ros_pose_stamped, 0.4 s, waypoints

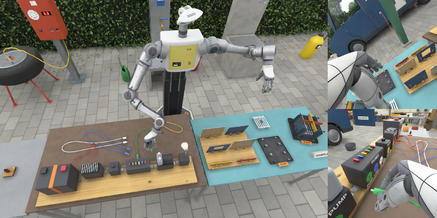R 660 -318 881, 53 9 -84, 9 -99 -5, 0, tips 18 39 122, 20 62 123, 7 49 68, -11 47 60. L 441 510 1243, 0 0 -100, -100 0 0, 104, tips 9 10 133, 25 -112 135, 6 -113 135, -11 -113 131. Base. Camera 1230 -309 2114, -61 9 -79, 14 99 1
right_pose: {position: {x: 0.6604, y: -0.3177, z: 0.8813}, orientation: {x: -0.959, y: -0.038, z: -0.277, w: 0.035}}
right_gripper: {position: 0.0004}
right_thumb: {thumb_x: 0.0177, thumb_y: 0.0387, thumb_z: 0.1218}
right_index: {index_x: 0.0201, index_y: 0.0618, index_z: 0.1234}
right_middle: {middle_x: 0.0068, middle_y: 0.0487, middle_z: 0.0675}
right_ring: {ring_x: -0.0111, ring_y: 0.0470, ring_z: 0.0596}
left_pose: {position: {x: 0.4405, y: 0.5102, z: 1.2433}, orientation: {x: 0.707, y: -0.707, z: 0.000, w: 0.001}}
left_gripper: {position: 0.1037}
left_thumb: {thumb_x: 0.0088, thumb_y: 0.0099, thumb_z: 0.1331}
left_index: {index_x: 0.0249, index_y: -0.1125, index_z: 0.1348}
left_middle: {middle_x: 0.0065, middle_y: -0.1126, middle_z: 0.1353}
left_ring: {ring_x: -0.0114, ring_y: -0.1133, ring_z: 0.1313}
base: {forward: 0.0000, left: 0.0000, turn_left: 0.000}

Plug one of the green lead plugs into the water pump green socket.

right_pose: {position: {x: 0.6680, y: -0.2445, z: 0.8672}, orientation: {x: -0.961, y: 0.021, z: -0.272, w: 0.045}}
right_gripper: {position: 0.0000}
right_thumb: {thumb_x: 0.0203, thumb_y: 0.0618, thumb_z: 0.1111}
right_index: {index_x: 0.0233, index_y: 0.0399, index_z: 0.1100}
right_middle: {middle_x: 0.0068, middle_y: 0.0489, middle_z: 0.0669}
right_ring: {ring_x: -0.0111, ring_y: 0.0469, ring_z: 0.0597}
left_pose: {position: {x: 0.4409, y: 0.5110, z: 1.2429}, orientation: {x: 0.707, y: -0.707, z: 0.000, w: 0.001}}
